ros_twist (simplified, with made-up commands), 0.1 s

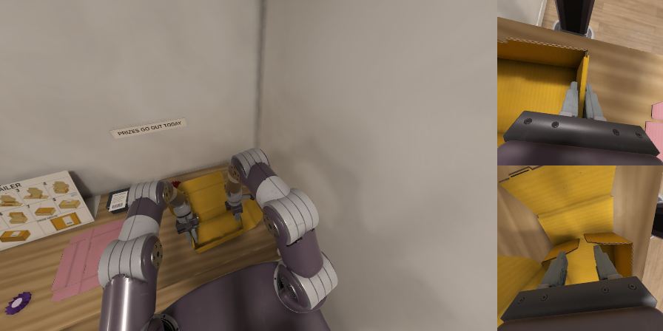R 445 -116 84, 3 0 -100, -100 -1 -3, 50. L 398 113 45, -49 -2 -87, -3 100 -1, 13. Base. Camera 14 -27 866, 66 -25 -71, -35 -94 0

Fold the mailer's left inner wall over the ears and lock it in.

right_twist: {linear: {x: 0.000, y: 0.000, z: 0.000}, angular: {x: 0.00, y: 0.00, z: 0.00}}
right_gripper: {position: 0.050}
left_twist: {linear: {x: -0.001, y: 0.007, z: -0.037}, angular: {x: -0.02, y: -0.05, z: 0.02}}
left_gripper: {position: 0.012}
cmd_vel: {linear: {x: 0.000, y: 0.000}, angular: {z: 0.00}}
